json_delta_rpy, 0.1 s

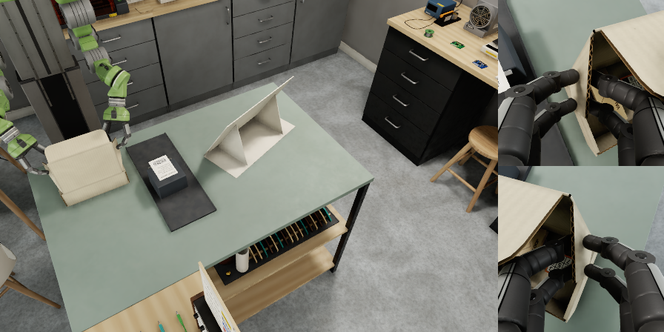R 591 -126 1033, 53 35 -77, 39 -91 -15, 5, tips 19 -11 146, 18 10 145, -18 11 145, -18 -10 146. L 596 126 1033, 51 -37 -78, -42 -90 16, 6, tips 18 12 145, 18 -10 144, -18 -12 145, -18 10 145. Base. Camera 1736 39 2075, -57 34 -75, 50 86 1

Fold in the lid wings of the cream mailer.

{"right": {"position": {"x": -5.7, "y": -6.6, "z": 9.8}, "rotation": {"roll": 0.9, "pitch": 0.5, "yaw": 5.0}, "grip": 0.27, "thumb": {"thumb_x": 0.0, "thumb_y": -6.2, "thumb_z": 0.9}, "index": {"index_x": 0.0, "index_y": 5.0, "index_z": 0.9}, "middle": {"middle_x": 0.0, "middle_y": 4.0, "middle_z": 0.4}, "ring": {"ring_x": 0.0, "ring_y": -5.2, "ring_z": 0.6}}, "left": {"position": {"x": -5.3, "y": 6.6, "z": 10.0}, "rotation": {"roll": -0.4, "pitch": 0.3, "yaw": -4.8}, "grip": 0.28, "thumb": {"thumb_x": 0.0, "thumb_y": 4.7, "thumb_z": 1.1}, "index": {"index_x": 0.0, "index_y": -4.1, "index_z": 1.0}, "middle": {"middle_x": 0.0, "middle_y": -4.3, "middle_z": 0.8}, "ring": {"ring_x": 0.0, "ring_y": 3.4, "ring_z": 0.8}}}
